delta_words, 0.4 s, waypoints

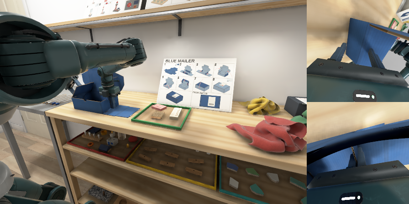R -248 305 807, 4 99 12, 91 1 -40, 2. L -469 238 884, 64 72 -28, 66 -70 -28, 68. Base. Camera 321, -1 34 94, 100 3 0

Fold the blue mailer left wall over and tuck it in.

R left 1 down 14 near 3 ccw 1 tipright 1 close 2 L right 35 near 15 tipaway 4 tipleft 8 close 8 B500500500
